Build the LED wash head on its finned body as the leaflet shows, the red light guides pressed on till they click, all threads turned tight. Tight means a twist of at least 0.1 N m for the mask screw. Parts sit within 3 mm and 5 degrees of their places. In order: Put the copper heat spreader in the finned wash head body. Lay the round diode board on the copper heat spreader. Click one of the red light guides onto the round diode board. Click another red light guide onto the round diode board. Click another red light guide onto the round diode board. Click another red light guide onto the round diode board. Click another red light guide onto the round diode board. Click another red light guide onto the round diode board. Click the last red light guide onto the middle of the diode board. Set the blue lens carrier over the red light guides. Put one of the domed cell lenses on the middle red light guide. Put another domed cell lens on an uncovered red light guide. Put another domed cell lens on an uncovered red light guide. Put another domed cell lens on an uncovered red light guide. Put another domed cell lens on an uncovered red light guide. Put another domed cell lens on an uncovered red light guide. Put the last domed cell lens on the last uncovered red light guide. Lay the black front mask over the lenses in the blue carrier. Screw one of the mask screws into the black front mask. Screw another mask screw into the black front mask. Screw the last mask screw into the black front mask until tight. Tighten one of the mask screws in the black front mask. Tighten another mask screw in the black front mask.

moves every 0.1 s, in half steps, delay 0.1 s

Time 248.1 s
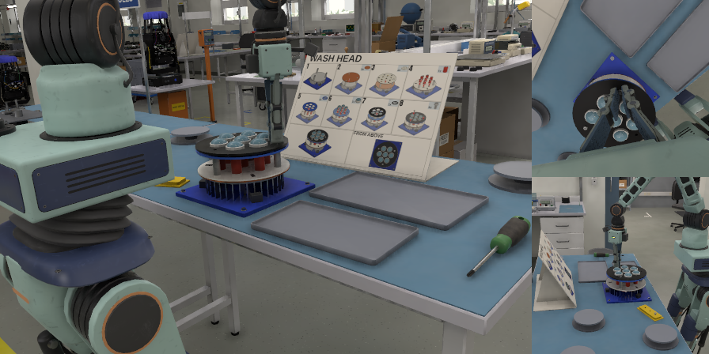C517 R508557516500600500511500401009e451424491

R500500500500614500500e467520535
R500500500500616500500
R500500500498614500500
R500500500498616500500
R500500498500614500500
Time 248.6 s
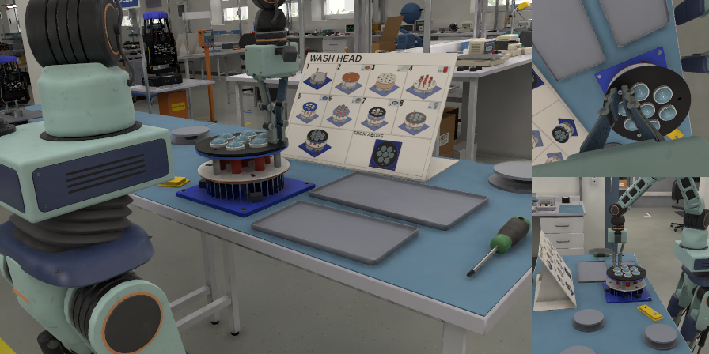C517 R508557516500600501416500446009e443429500

R500500498500616500500
R498500498498614500500e467538539
R498500498498618500500
R498500498500606500500
R498500498500586500500
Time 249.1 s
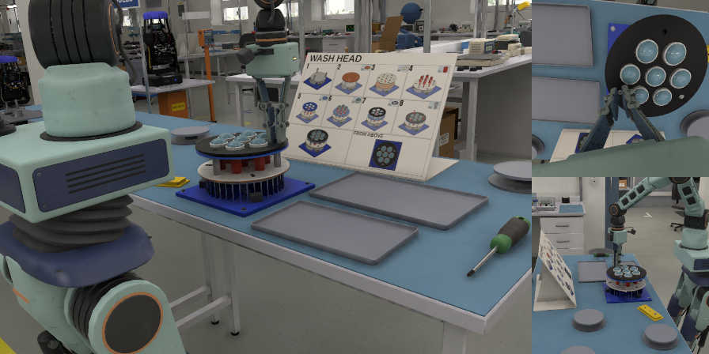C517 R508557516500600500414499551009e435438509

R498500500500560500500
R498500500500528500500
hold
hold
R498500500500498500510
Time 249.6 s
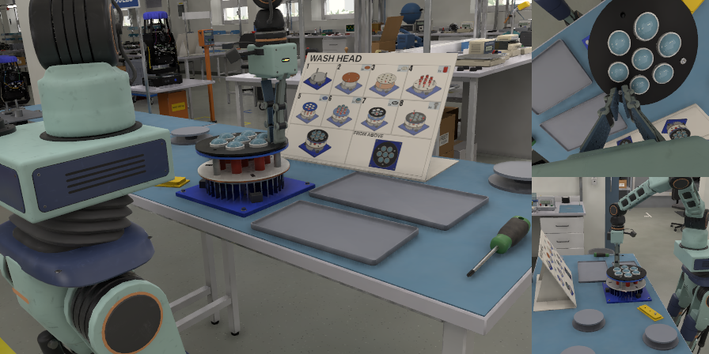C517 R508557516500600501445499584009e432442513

R498500500500498500506
hold
hold
hold
R500494498500496500500
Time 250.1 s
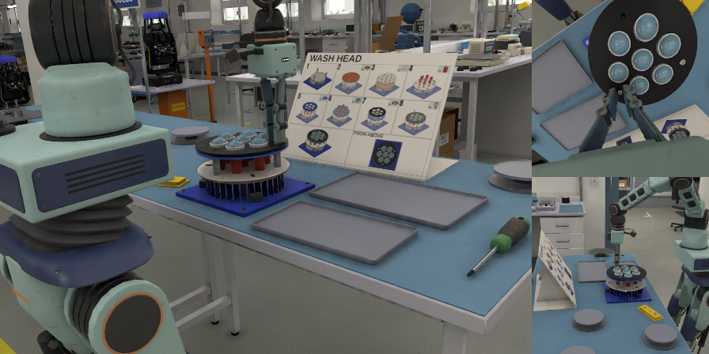C517 R507557516500600500445500583015e432442513

R500490498500486500500e496496497
R500490500500464500500
R500496502500438500500
R502500500500412500500
R502500500500394500500
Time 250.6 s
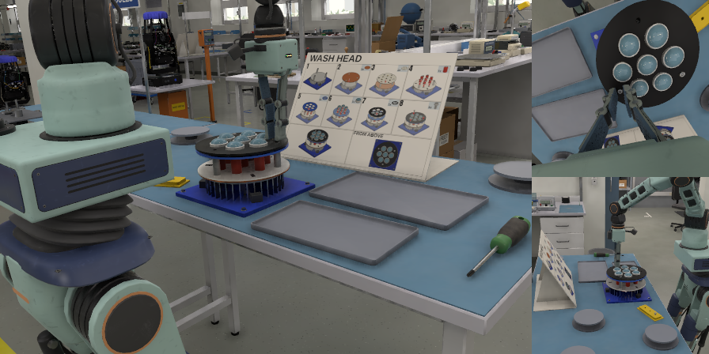C517 R507555516500600500424500566015e433439510

R500498500500388500500
R500498500500390500500
R500500500500386500500e526474468
R500500500500388500500
R498500500500388500500
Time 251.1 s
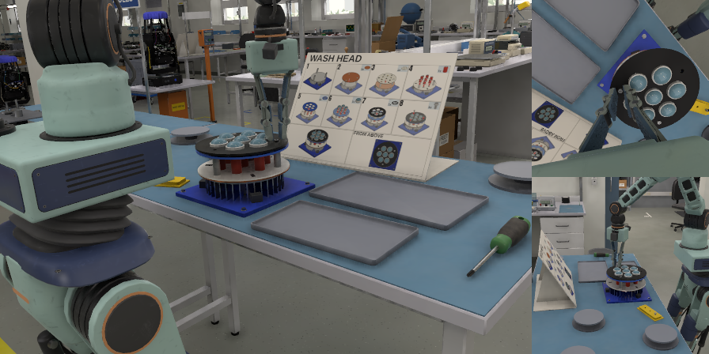C517 R508555516500600501406500467015e441430501

R500500500500388500500
R500500500500386500500
R500498500500388500500
R500498500500388500500e525488476
R500500500500386500500
